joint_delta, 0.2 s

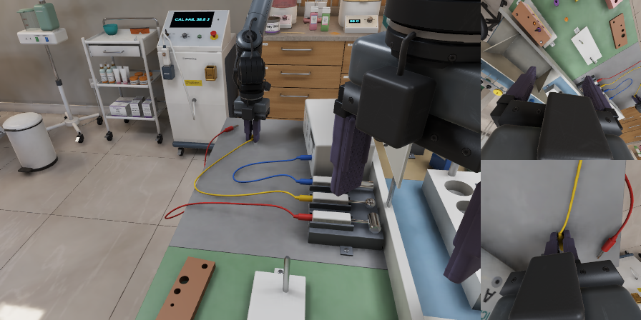R joints -40 42 -25 110 -19 -54 22, 96 -275 12, 0 0 -100, 63 -77 0, 13. L joints 120 72 -131 118 -75 3 133, 388 402 359, 0 0 -100, 0 -100 0, 94. Torso joints 706. Base. Camera 584 513 540, -41 -73 -55, -86 51 -4

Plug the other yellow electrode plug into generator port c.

R461493551551465473571493 L501500500500499500500500 B500500500
